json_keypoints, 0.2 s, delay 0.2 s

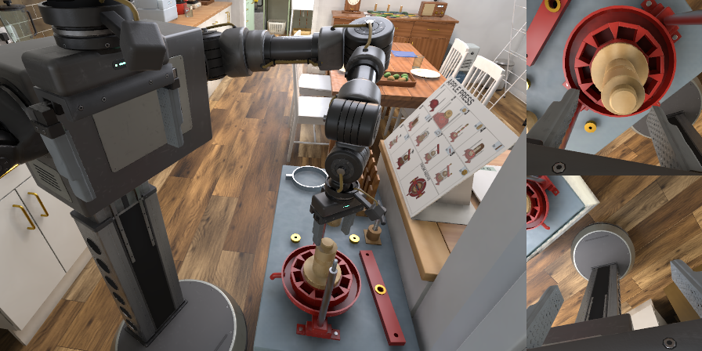R 341 -184 1316, 0 0 -100, 0 -100 0, 110. L 490 156 973, 0 0 -100, -54 -84 0, 70. Base. Camera 607 -345 1502, -42 68 -60, 85 53 1
{"right": {"points": [340.7, -184.0, 1435.9, 340.9, -118.7, 1316.1, 340.9, -248.7, 1315.7]}, "left": {"points": [489.5, 156.0, 1093.1, 465.6, 117.9, 973.1, 514.4, 193.4, 973.1]}, "base": [0.0, 0.0, 0.000]}

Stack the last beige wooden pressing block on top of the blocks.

{"right": {"points": [340.9, -183.3, 1436.0, 341.1, -118.0, 1316.1, 341.1, -248.0, 1315.8]}, "left": {"points": [514.0, 251.4, 1096.9, 489.5, 213.5, 977.0, 539.2, 288.5, 976.9]}}
